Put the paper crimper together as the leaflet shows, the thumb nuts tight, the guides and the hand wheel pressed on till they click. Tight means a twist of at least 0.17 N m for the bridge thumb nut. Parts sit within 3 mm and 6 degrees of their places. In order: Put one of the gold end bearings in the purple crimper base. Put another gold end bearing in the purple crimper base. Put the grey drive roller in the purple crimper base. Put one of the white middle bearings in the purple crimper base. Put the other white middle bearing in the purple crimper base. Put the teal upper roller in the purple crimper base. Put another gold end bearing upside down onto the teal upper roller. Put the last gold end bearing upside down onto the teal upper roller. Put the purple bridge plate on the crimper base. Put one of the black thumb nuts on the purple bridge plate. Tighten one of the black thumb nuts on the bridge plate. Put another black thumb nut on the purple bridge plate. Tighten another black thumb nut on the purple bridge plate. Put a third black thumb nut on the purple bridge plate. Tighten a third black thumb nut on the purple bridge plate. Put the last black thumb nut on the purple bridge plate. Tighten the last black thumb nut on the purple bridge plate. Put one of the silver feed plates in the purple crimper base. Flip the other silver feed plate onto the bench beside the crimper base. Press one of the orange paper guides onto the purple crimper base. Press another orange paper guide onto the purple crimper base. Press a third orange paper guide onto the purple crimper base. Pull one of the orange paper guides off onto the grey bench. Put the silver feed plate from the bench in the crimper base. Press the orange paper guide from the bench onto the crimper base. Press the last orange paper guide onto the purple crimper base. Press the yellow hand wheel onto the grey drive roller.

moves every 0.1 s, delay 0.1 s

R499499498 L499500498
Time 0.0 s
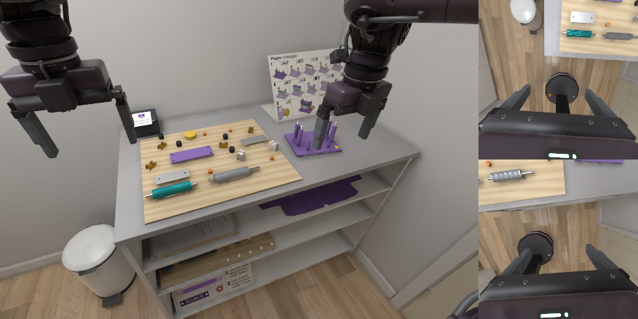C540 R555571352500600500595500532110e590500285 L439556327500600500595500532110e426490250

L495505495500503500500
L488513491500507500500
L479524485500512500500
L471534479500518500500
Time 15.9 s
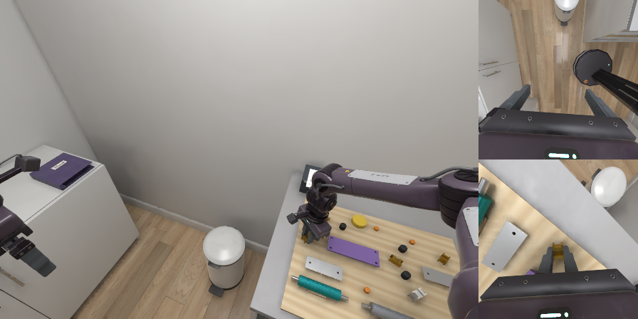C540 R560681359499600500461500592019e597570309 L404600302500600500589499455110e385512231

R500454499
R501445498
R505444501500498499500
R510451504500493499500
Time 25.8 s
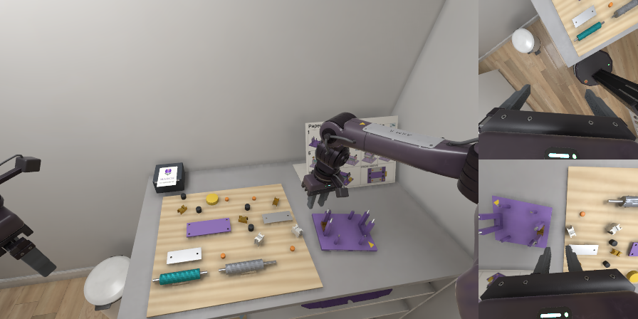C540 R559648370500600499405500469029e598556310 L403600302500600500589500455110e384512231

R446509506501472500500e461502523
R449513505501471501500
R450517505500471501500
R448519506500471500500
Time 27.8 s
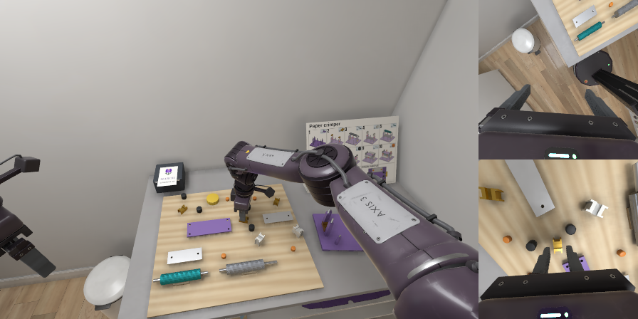C540 R504674379500600499479499402032e542570324 L404600302501600500589499455110e385513231

hold
R502506498501500500500
R502513498
R502516498
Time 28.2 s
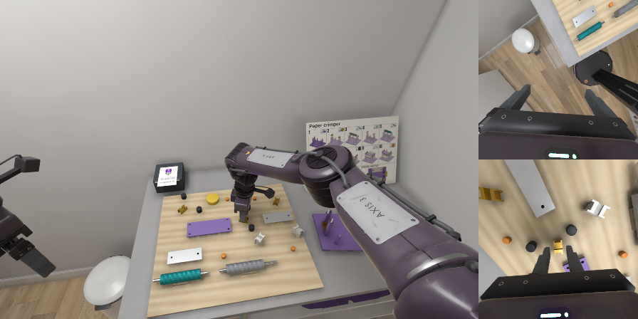C540 R505676379500600500479500402032e542570324 L404600302501600500589499455110e385513231

R501514499
R501508498
hold
hold
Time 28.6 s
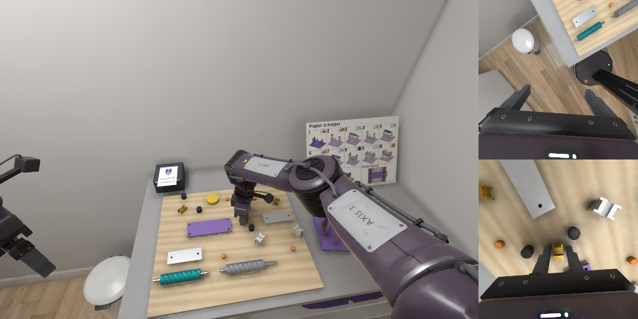C540 R504681379500600500479500402032e538575322 L404600302501600500589499455110e385513231

R502498498500500500479
hold
hold
hold
hold
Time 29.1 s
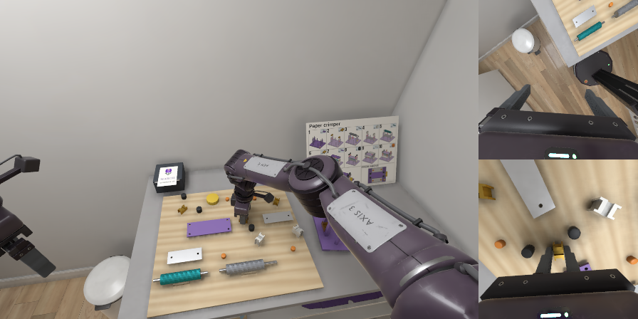C540 R504681379500600500479500402019e537575322 L404600302501600500589499455110e385513231

R502499497
hold
hold
hold
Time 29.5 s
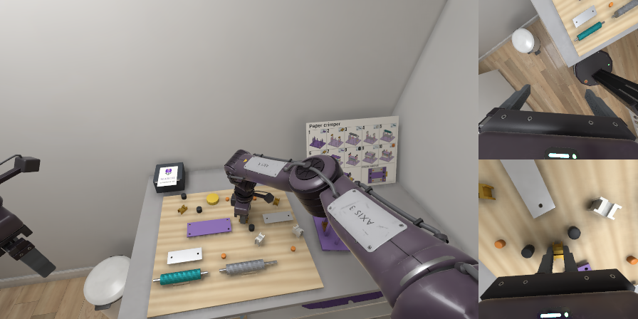C540 R504681379500600500479500402019e538575322 L404600302501600500589499455110e385513231

hold
R503499496
hold
hold
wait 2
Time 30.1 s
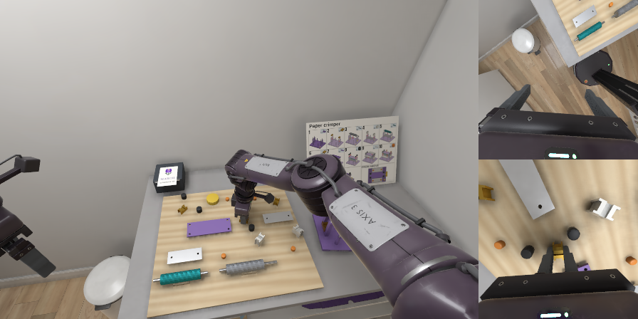C540 R505681379500600500479500402019e539574322 L404600302501600500589499455110e385513231

R502486498
R504471498500501500500
R516459497500505500500
R529457494500509500500
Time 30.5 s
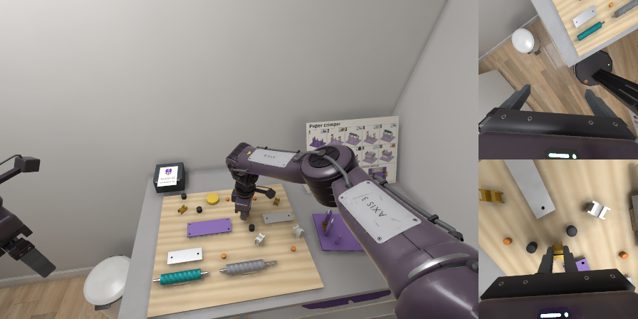C540 R506673379500600500477500403019e543570324 L404600302501600500589499455110e385512230

R543464494500514500500
R553475493500519500500
R557481492499521500500
R557482493499520500500
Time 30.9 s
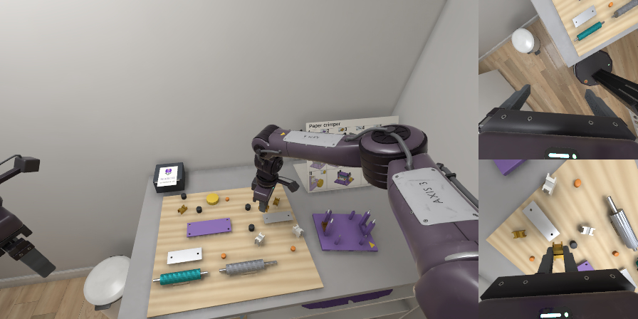C540 R525659376500600501455501411019e566560325 L404600302501600500589499455110e385513231

R556483493500520500500
R557484492500521500500e539490484
R557484492500522500500
R557485492500522500500
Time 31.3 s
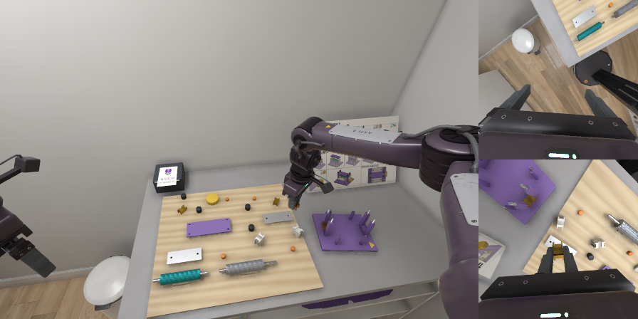C540 R550652374500600500429500429019e586556317 L404600302501600500589499455110e385513231

R557488492500521500500
R557490493500520500500
R558492493500520499500
R558495492500520499500
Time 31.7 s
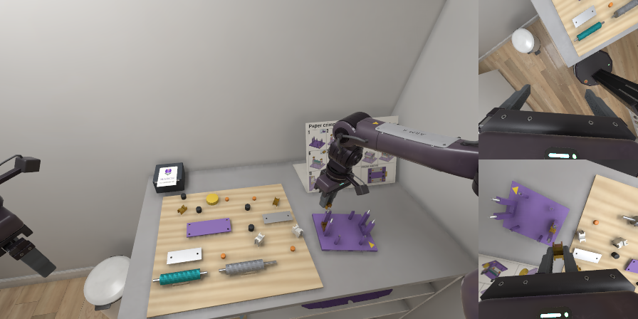C540 R575648371500600500410500456019e601554307 L403600302500600500589499455110e384513231

R558497492500520500500
R558498492500521500500
R556500492500522500500
R552504493500520499500
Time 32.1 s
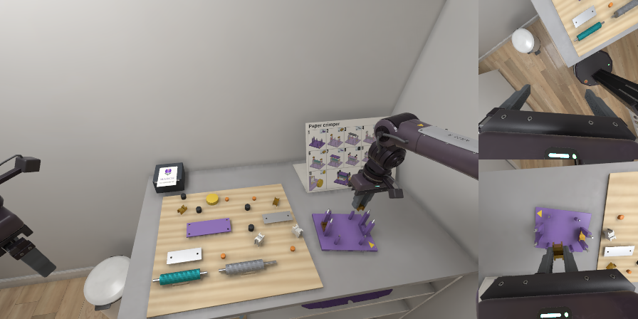C540 R601647368500600500401500486019e609555299 L403600302500600500589499455110e384513231

R534513495500512499500
R514519497
R502513498
R499504498
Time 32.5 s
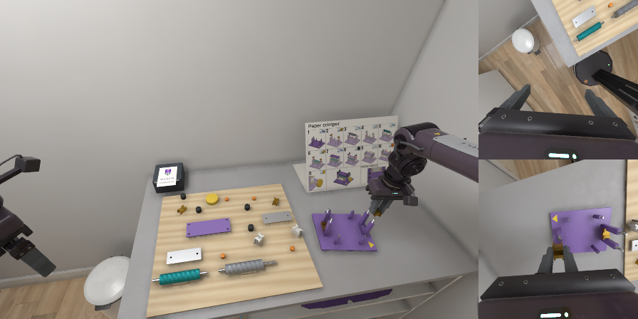C540 R613653367500600499400501501019e610557297 L403600302500600500589500455110e384513231

hold
R499498498500501500500
hold
hold
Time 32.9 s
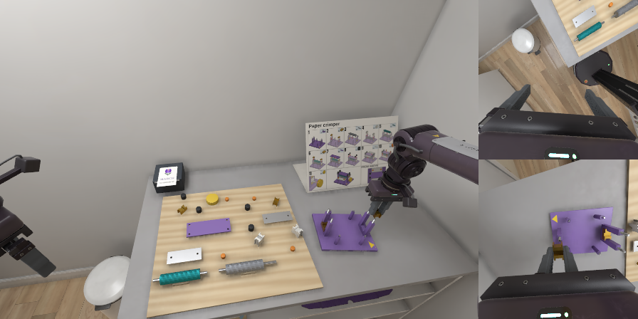C540 R613654367501600500400501502019e610557297 L403600302500600500589499455110e384513231

hold
hold
R498498499
R497498500
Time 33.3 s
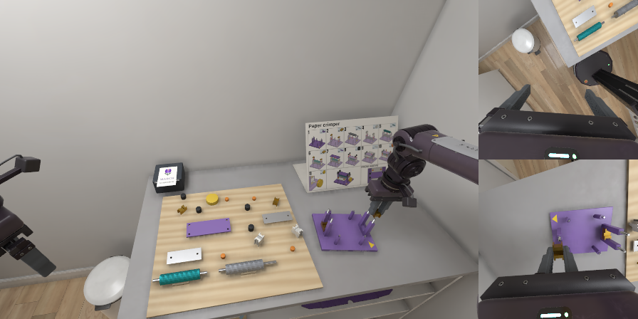C540 R613654367501600499400501502019e610557297 L403600302500600500589499455110e384513231

R497498500
hold
hold
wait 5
R498503498
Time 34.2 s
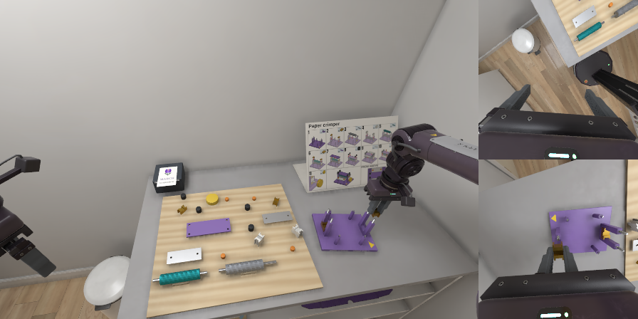C540 R613654367501600499400501502019e610557298 L403600302500600500589499455110e384513231

R498508498
R498510499501499500500
R499509499
R500507498
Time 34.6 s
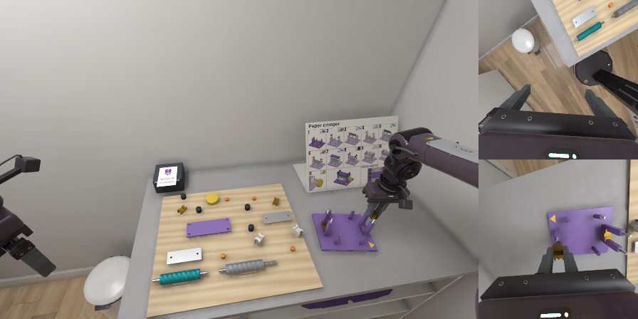C540 R612657367501600500400501501019e609558298 L403600302500600500589499455110e384513231

R500505498
R499502499
R499501499
R499501499
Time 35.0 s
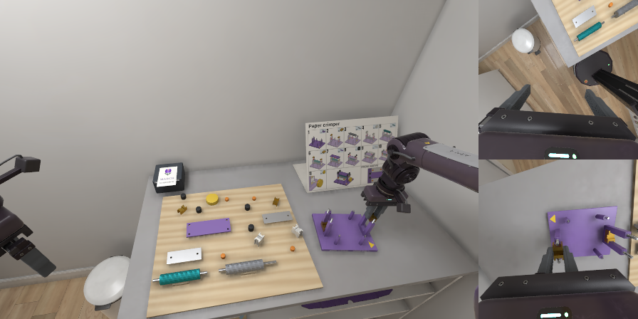C540 R612660367501600500400501501019e609559299 L403600302500600500589500455110e384513231

R499501498
R499500498
hold
hold
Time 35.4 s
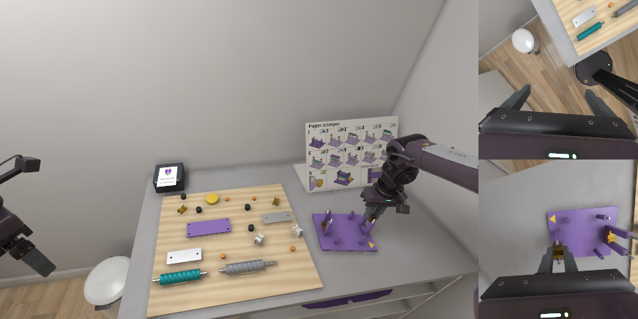C540 R612661367501600500400501501019e609560299 L403600302500600500589499455110e384513231

R499509498
R500520498e491505511
R500525499
R500524499
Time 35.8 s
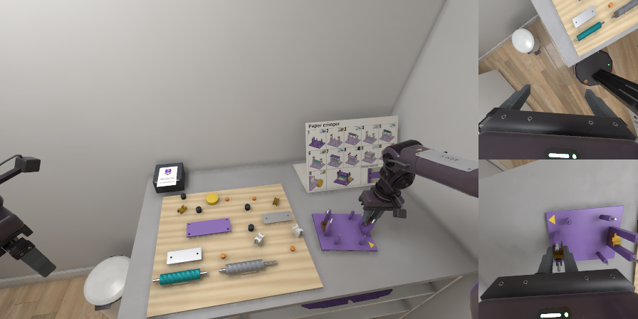C540 R612667367500600500400500501019e607561301 L403600302500600500589499455110e384513231

R500521498
R500515498
R499507498
hold
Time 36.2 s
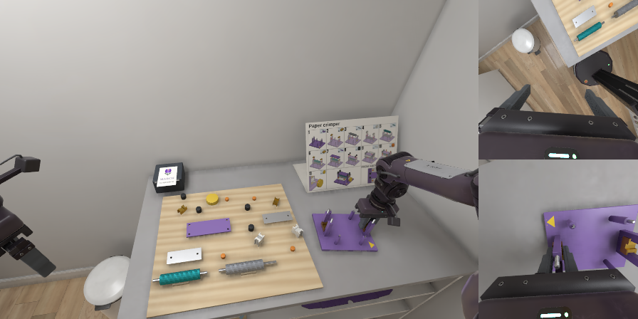C540 R612676367500600500400500501019e604565303 L403600302500600500589499455110e384513231

hold
R500499498500500500510
hold
hold
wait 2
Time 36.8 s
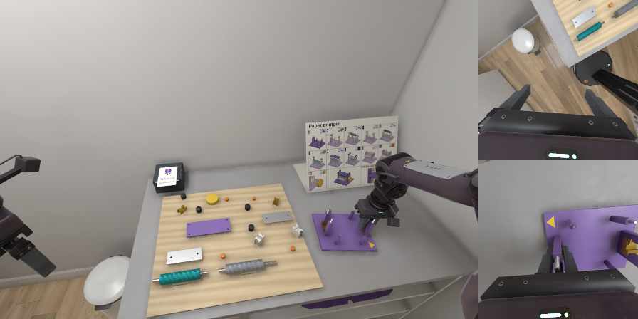C540 R612676367500600500400500501021e604565304 L403600302500600500589499455110e384513231

R499498499
R499496499
R499485499
R499471499
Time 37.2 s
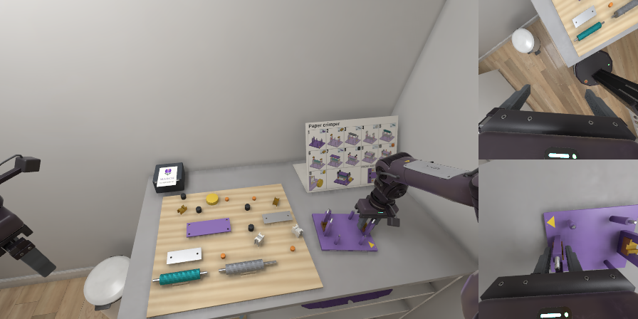C540 R612675367500600500400500501029e604565304 L403600302500600500589499455110e384513231

R499455498
R497447497
R486451494500494500500
R472462490499487500500
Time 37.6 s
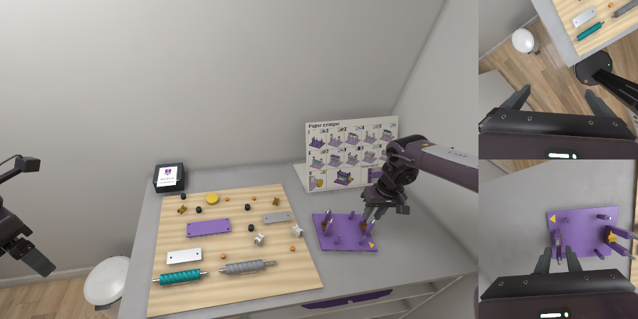C540 R612658367501600501400501501029e609558298 L403600302500600500589499455110e384513231

R457478485499481500500
R446492482499476500503
R442499481500474500500
R441500481500473501505
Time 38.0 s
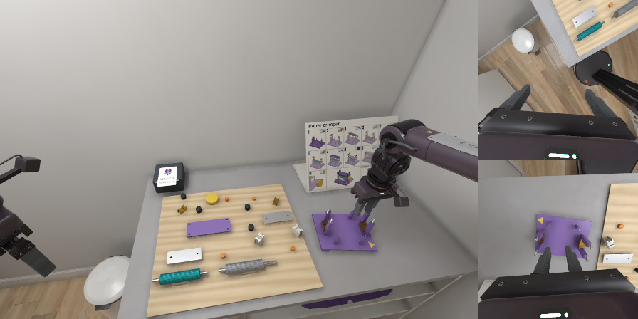C540 R595648362501600500403501474029e613555294 L403600302500600500589499455110e384513231

R442500480500473501500e491497512 Le501500503
R442501480500473500506
R442502481500472500500
R442504481499471500500
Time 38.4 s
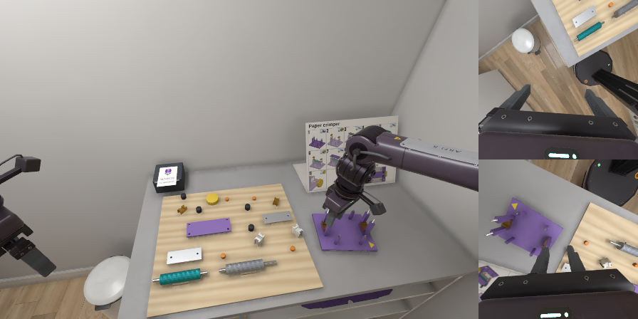C540 R570648354500600501422501437035e610554297 L403600302500600500589499455110e384513231

R443507481499473501500
R444510481500475501503
R445512481500476500500e467503528
R445515481500477500500e463503528
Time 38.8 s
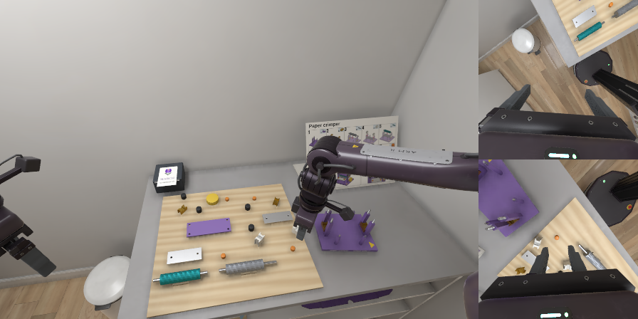C540 R545652346500600500454500411038e601555307 L403600302500600500589499455110e385513231

R446518482500477501500e458505527
R446520482500477501504e456509524
R448521483500476500500
R452522484500478500500
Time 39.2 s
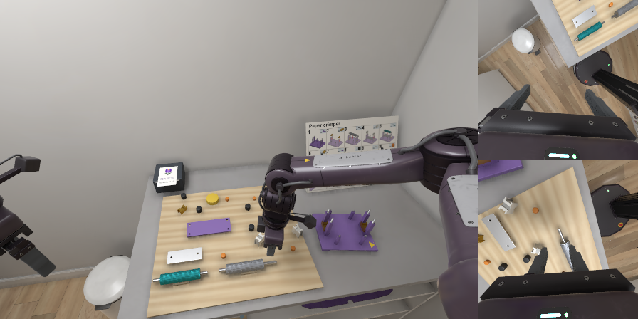C540 R521660338500600500489500401042e584557319 L404600302500600500589499455110e385512231

R465522488500484501500
R480520492500490501500
R492512496
hold
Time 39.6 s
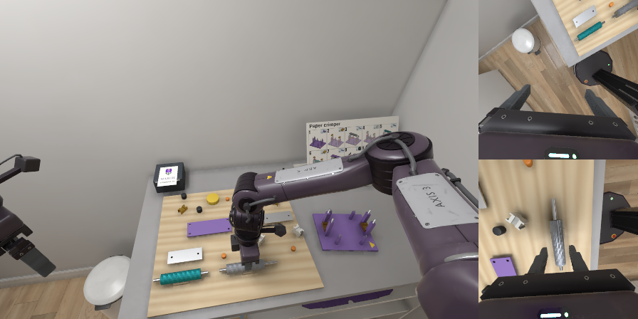C540 R505669333500600500514499401042e569563324 L404600302501600500589499455110e386512231

hold
hold
hold
hold
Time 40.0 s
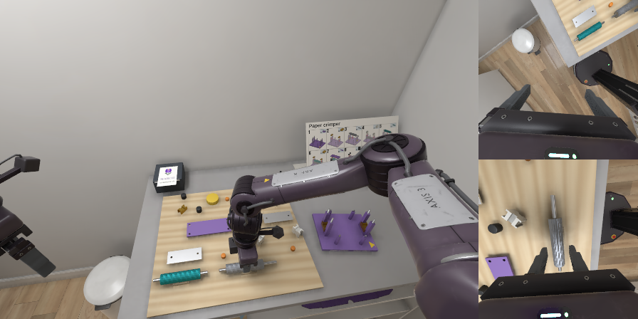C540 R504671333500600500515500401042e568564324 L404600302500600500589499455110e385512231

R502500500
R503500500
hold
hold
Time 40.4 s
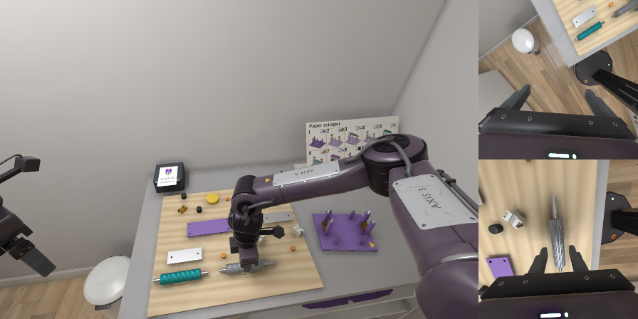C540 R505671333500600500515500401042e568564324 L404600302501600500589499455110e385512231

hold
R500509499
R500519500
R501521499500499499500
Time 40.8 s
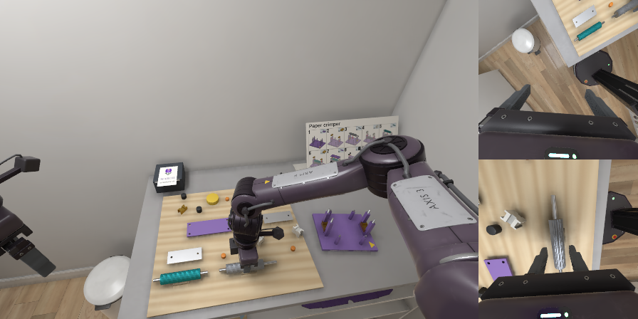C540 R505674334500600500515500401042e568565324 L404600302500600500589499455110e385513231

R501518500
R501511499
hold
hold
